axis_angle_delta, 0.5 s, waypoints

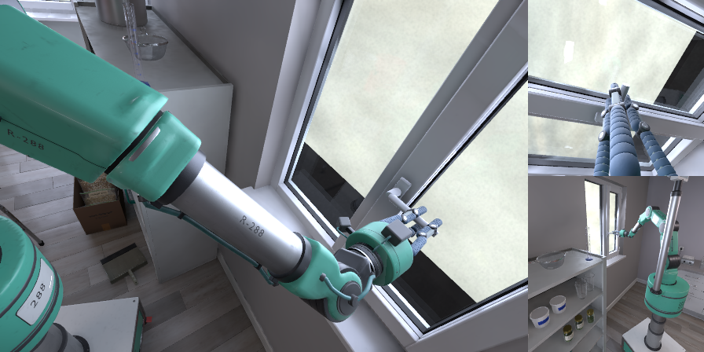R 1040 -123 1423, 93 36 0, 31 -81 -50, 26. Camera 563 -367 1803, 26 69 -68, 97 -19 18

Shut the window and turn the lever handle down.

position: 0.2 0.0 0.0; rotation: 0.22 0.11 -0.97 0.4; gripper: 0.0
